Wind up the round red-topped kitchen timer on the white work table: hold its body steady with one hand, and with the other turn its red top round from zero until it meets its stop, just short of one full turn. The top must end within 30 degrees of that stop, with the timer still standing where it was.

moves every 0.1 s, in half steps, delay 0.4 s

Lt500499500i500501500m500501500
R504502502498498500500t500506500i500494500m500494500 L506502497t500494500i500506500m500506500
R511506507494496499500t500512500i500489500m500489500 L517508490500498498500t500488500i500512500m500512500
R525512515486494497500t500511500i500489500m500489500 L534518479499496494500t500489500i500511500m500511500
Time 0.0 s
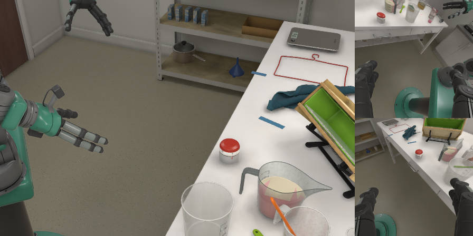C537 R440669468565562544557498418126t500425646i512574647m488574647e343606469 L422667600525559423421466448126t500575645i512426647m488426647e343615665

R540520524478488496500t500509499i500490499m500490499 L556530467497496492500t500491500i500511500m500511500
R551526531472484495500t500507500i500489500m500489500 L571540457497494490500t500493500i500511500m500511500
R557530534468482495500t500506500i500489500m500489500 L581544450497492488500t500494500i500509500m500509500
R558530538468480495500t500506500i500489500m500489500 L582544448497492486500t500494500i500504500m500504500
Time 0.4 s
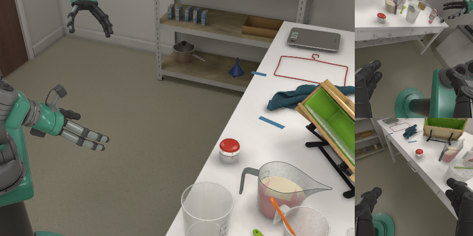C537 R441670469565563543559495419114t500434646i512565647m488565647e344606469 L424668599526559424421467448114t500566646i512435647m488435647e345616664

R558530538468480495500t500506500i500496500m500496500 L584544446497492486500t500497500i500499500m500499500
R558530538468478497500t500507500i500496500m500496500 L584546446497492486500t500495501i500508500m500508500
R561530536468478497500t500503500i500499500m500499500 L584546446497490486500t500502500i500502500m500502500
R560530538470478497500t500506501i500491500m500491500 L584544446497490486500t500499500i500500499m500500499
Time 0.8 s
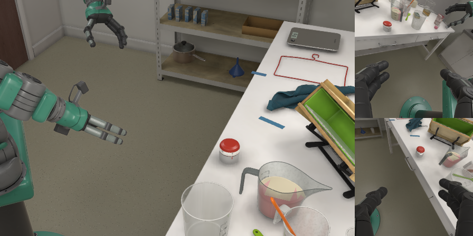C537 R454676476561570537569475432089t500444646i512550647m488550647e356605472 L442678588534555424421472445092t500556646i512447647m488447647e361622661

R559530536470478497500t500500499i500498500m500498500 L584544446497490486500t500486499i500509500m500509500
R558530538470476499500t500502500 L584546446497490486500t500498499i500499500m500499500
R558530538470476499500t500513499i500492500m500492500 L582546444497490486500t500501499e569554459
R561530536470476499500t500502500i500502500m500502500 L582546444497490486500e567550453
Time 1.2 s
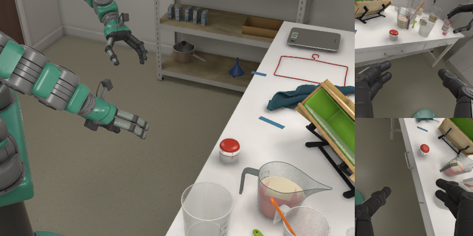C537 R467683484557577530578460452079t500450646i512546647m488546647e371604477 L461687577543550425422479442088t500555646i512450647m488450647e377631655

R561532536470476499500 L584548444497490486500e566550446
R559530536472476501500 L582546444497490486500e562554442
R559528536474474501500 L582548444497490486500e559560438
R561530536474474501500 L580548442497490486500e555564431
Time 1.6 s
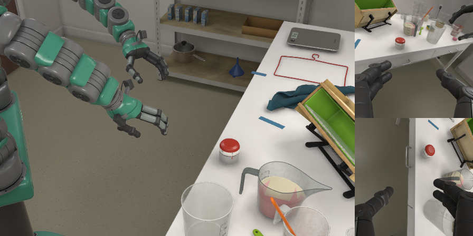C537 R478689491553582523584453474067t500457646i512541647m488541647e383603482 L476695567551544426423484438083t500551646i512451647m488451647e388640649

R558532538474474503500 L580548442499488486500e550566423
R559530536474472503500 L577550439499488486500e545564414
R561532536475472506500 L577548439499490486500e544558404
R557530536475474506500 L570548443499490488500e540556402
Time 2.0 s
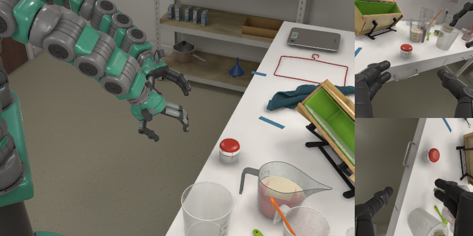C537 R493696500547587514588452504076t500453646i512546647m488546647e405605495 L497706554560537429426491433086t500552645i512449647m488449647e406654633

R553526534478476504500 L563538450497490488500e531550409
R544520525484480502500 L546528462499492490500e521540430
R528516517490486503500 L527516477e510526457
R515508510494492501500 L511506489498496496500e502514480
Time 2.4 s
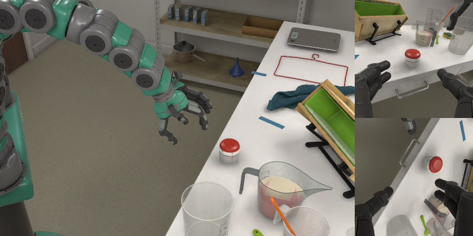C537 R504702506542591507587458527076t500453646i512546647m488546647e417608504 L511715542566532432429497430086t500552645i512449647m488449647e414662618

Le499506494
hold
L502498500
Lt500498500
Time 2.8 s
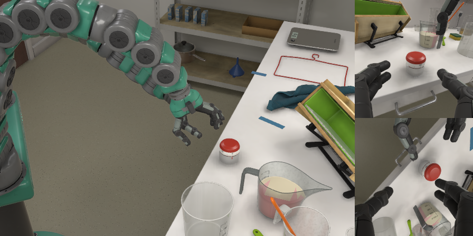C537 R512707511538592502583465543076t500453646i512546647m488546647e429613512 L520720535570528435432500427086t500552645i512449647m488449647e420670603

R500500500490474499500 L505510492t500497500i500501500m500501500
R500500500472434499500 L510526481t500491500i500505500m500505500
R500500500462410498500 L524540466t500498500i500502500m500502500e527524452
R500500500460404498500 L537550454t500496500i500504500m500504500e543528434
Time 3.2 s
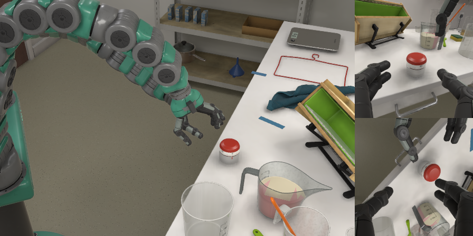C537 R512706511539592502583465544076t500453646i512546647m488546647e429613512 L520720535571527435432500426086t500552645i512449647m488449647e419671602

R500500500460404498500 L545550450t500503500i500501500m500501500e544534426
R500500500460402498500 L545538454t500499500i500504500m500504500
R500500500458400498500 L538524462t500498500i500505500m500505500
R500500500458400498500 L527508477t500496500
